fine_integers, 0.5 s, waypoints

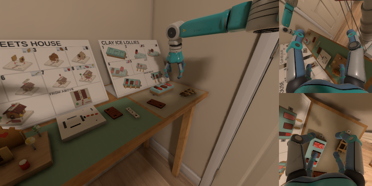R 572 -539 96, 11 -25 -96, -96 22 -16, 69, tips 0 -42 123, 41 0 123, 0 41 123, -42 0 123. L 376 117 265, -20 -82 -54, -97 25 -4, 126, tips 0 73 123, 73 0 123, 0 -73 123, -73 0 123. Base. Camera 155 -49 265, 77 -48 -43, -53 -85 0
57211,-53893,9584,18821,-23969,4019,6941,0,-4151,12272,4122,0,12298,0,4130,12278,-4175,0,12317,37600,11736,26491,13581,-17973,7821,12610,0,7272,12312,7281,0,12308,0,-7281,12308,-7280,0,12308,0,0,0

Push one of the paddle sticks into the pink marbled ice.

57214,-53889,9584,18807,-23979,4021,12610,0,-7063,12370,8928,0,11386,0,7245,12327,-8994,0,11310,37601,11745,26489,13580,-17980,7828,12610,0,7274,12311,7282,0,12307,0,-7282,12307,-7282,0,12307,0,0,-2
